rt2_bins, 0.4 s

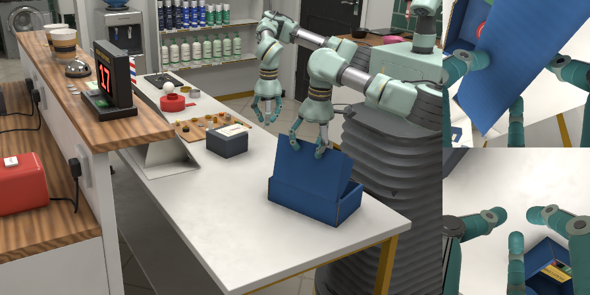R 416 -271 941, 0 0 -100, -50 87 1, 24, tips 0 -20 147, 18 10 146, -17 10 147. L 485 57 984, 2 -7 -100, 15 99 -6, 61, tips 0 38 147, 34 -20 147, -33 -19 147. Base. Camera 1263 981 1531, -43 -80 -42, -88 47 0

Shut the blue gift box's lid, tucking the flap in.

0 128 128 128 128 128 128 211 128 128 128 128 128 128 128 128 128 108 120 110 142 130 128 147 128 128 128 128 128 128 128 128 128 128 128 128
